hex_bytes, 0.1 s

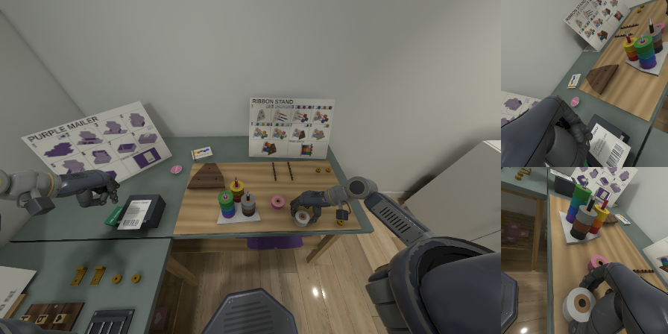R 202 604 299, -11 98 -18, -85 0 52, 50, tips 15 14 124, 24 78 125, 6 78 126, -10 40 66, -21 39 59. L -406 429 263, 0 100 0, -44 1 -90, 0, tips 21 -44 80, 18 -48 124, 6 -44 75, -10 -40 66, -23 -38 59. Base. Camera 640, 0 73 68, 100 0 0

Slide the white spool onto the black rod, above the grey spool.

8098027E2800800800A507FF7E08017FF82580180082F801800800800800800800800800800800800800FFF800800800800800800800800800800800800800800800800800800
